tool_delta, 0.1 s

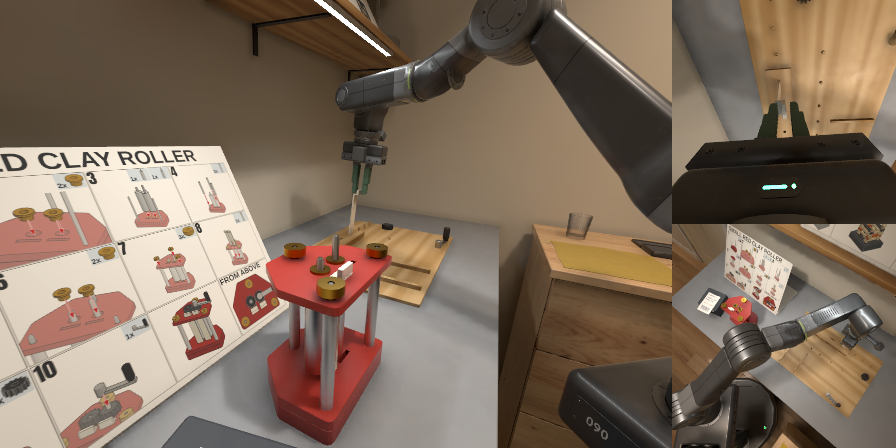R 71 136 831, -6 100 3, 89 7 -46, 17. Base. Camera 291, 1 28 96, 100 -4 0

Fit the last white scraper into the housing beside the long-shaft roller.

R500500500500500500483 B500500500
